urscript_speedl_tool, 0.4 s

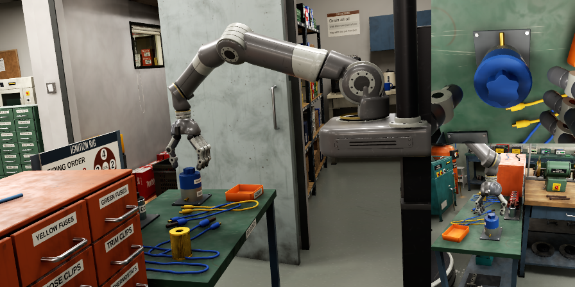R -138 348 1765, 0 100 0, 91 0 -40, 96, tips 0 -60 176, 30 59 178, 0 59 178, -30 59 178. Base. Camera 502, -1 16 99, 100 9 0

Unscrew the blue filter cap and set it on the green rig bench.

speedl(in_tool([-0.001, 0.000, 0.118, 0.00, -0.01, 1.10]), a=5)
rq_move(91)
set_thumb([0.000, -0.002, 0.000])
set_index([0.000, 0.000, 0.000])
set_middle([0.000, 0.000, 0.000])
set_ring([0.000, 0.000, 0.000])
set_base([0.000, 0.000, 0.000])
